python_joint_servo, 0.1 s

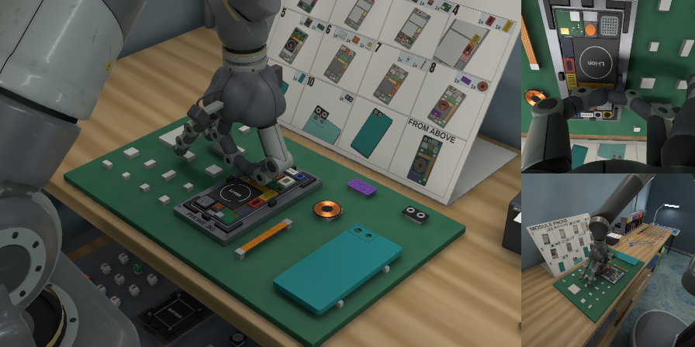R joints -7 40 27 105 -39 47 -58, 533 252 34, 0 0 -100, -9 100 0, 0, tips 0 -12 156, 30 119 162, 0 7 159, -30 118 162. Torso joints 776. Base. Camera -72 -533 692, 52 65 -55, 77 -63 -2
arm.servo_j([-0.122, 0.701, 0.467, 1.838, -0.683, 0.827, -1.020])
arm.gripper.move(0.000)
arm.move_thumb(0.000, -0.012, 0.156)
arm.move_index(0.030, 0.119, 0.162)
arm.move_middle(0.000, 0.007, 0.159)
arm.move_ring(-0.030, 0.118, 0.162)
torso.move(0.776)
base.move(0.000, 0.000, 0.000)

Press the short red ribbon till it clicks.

arm.servo_j([-0.125, 0.712, 0.462, 1.836, -0.685, 0.821, -1.015])
arm.move_thumb(0.000, -0.012, 0.157)
arm.move_index(0.030, 0.118, 0.162)
arm.move_middle(0.000, 0.006, 0.160)
